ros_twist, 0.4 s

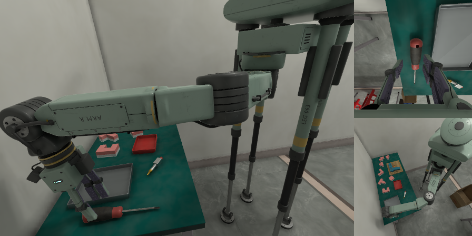R 823 -109 68, -16 11 -98, -56 -83 0, 49. Base. Camera 828 260 414, -57 -72 -41, -76 65 -7

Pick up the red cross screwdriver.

twist: {linear: {x: -0.009, y: -0.014, z: -0.091}, angular: {x: -0.02, y: -0.03, z: 0.00}}
gripper: {position: 0.049}
cmd_vel: {linear: {x: 0.000, y: 0.000}, angular: {z: 0.000}}
